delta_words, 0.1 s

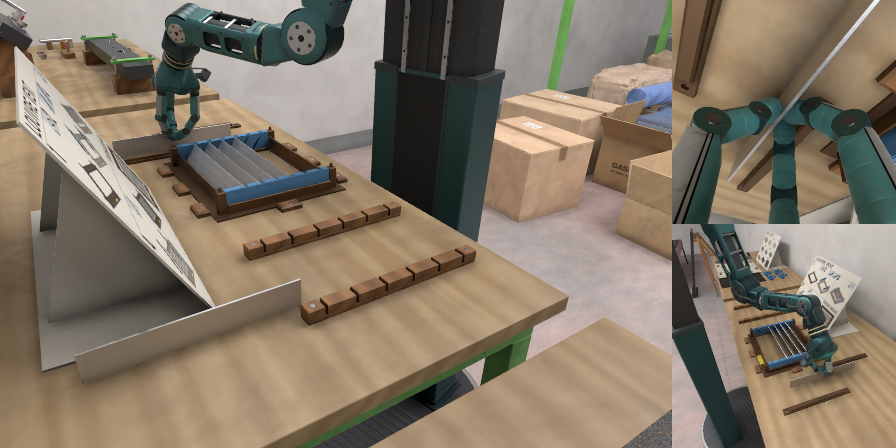R -347 364 1098, -13 99 -7, 53 0 -85, 0, tips 0 -11 152, 6 3 151, -5 3 152. Base. Camera 399, 0 47 88, 100 -1 0

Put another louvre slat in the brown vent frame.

R right 0 open 31t500528481i471483475m529483472 B500500500
